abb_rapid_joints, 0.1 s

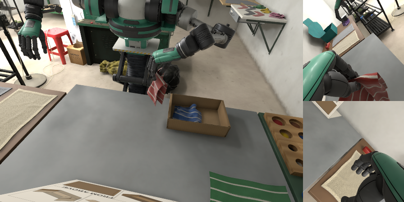R joints 42 108 -31 130 89 -43 23, 444 -324 1012, 10 2 -99, 97 24 10, 60, tips 15 9 125, 21 85 125, 4 84 126, -13 85 122, -28 87 109. L joints 74 62 -53 95 122 -80 -60, 485 202 1008, 1 -21 -98, -1 98 -21, 0, tips 14 -37 126, 22 -51 126, 4 -51 125, -12 -47 122, -27 -49 109. Torso joints 228. Base. Camera 1057 269 1357, -76 -10 -65, -18 98 5
T_ROB_R: MoveAbsJ [42.4,108.2,-30.8,130.1,88.8,-43.4,23.1], vmax, fine, tool0;
T_ROB_R: g_MoveTo 60.3;
T_ROB_R: Set_thumb [15.0,8.9,124.5];
T_ROB_R: Set_index [20.8,84.6,124.9];
T_ROB_R: Set_middle [3.6,83.9,125.8];
T_ROB_R: Set_ring [-12.5,84.7,121.7];
T_ROB_R: Set_little [-27.7,87.2,109.1];
T_ROB_L: MoveAbsJ [73.7,62.0,-53.4,94.6,122.3,-79.7,-60.2], vmax, fine, tool0;
T_ROB_L: g_MoveTo 0.0;
T_ROB_L: Set_thumb [14.2,-37.3,125.6];
T_ROB_L: Set_index [21.6,-50.7,125.7];
T_ROB_L: Set_middle [4.1,-50.9,125.1];
T_ROB_L: Set_ring [-12.5,-47.2,121.9];
T_ROB_L: Set_little [-27.2,-49.0,109.1];
Set_torso [228.2];
Set_base [0.0,0.0,0.0];

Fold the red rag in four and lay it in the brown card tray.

T_ROB_R: MoveAbsJ [42.4,108.2,-30.8,130.1,88.7,-43.4,23.1], vmax, fine, tool0;
T_ROB_R: Set_little [-28.0,87.9,109.0];
T_ROB_L: MoveAbsJ [72.2,64.6,-51.7,91.5,124.7,-83.1,-64.6], vmax, fine, tool0;
T_ROB_L: Set_thumb [16.0,-57.7,118.6];
T_ROB_L: Set_index [20.2,-41.0,121.7];
T_ROB_L: Set_middle [4.4,-46.8,122.9];
T_ROB_L: Set_little [-27.1,-49.0,109.1];
Set_base [0.0,-0.1,0.0];
